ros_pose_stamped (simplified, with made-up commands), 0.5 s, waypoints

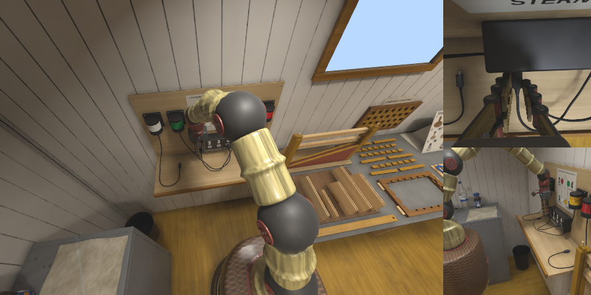R 667 175 112, 8 -1 -100, -2 -100 1, 16. Camera 54 180 876, 62 -13 -77, -19 -98 0
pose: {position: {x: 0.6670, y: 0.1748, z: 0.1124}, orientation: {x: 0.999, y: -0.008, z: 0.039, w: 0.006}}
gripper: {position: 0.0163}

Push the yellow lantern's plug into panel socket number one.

pose: {position: {x: 0.6808, y: 0.1750, z: 0.1135}, orientation: {x: 0.999, y: -0.009, z: 0.042, w: 0.006}}
gripper: {position: 0.0073}
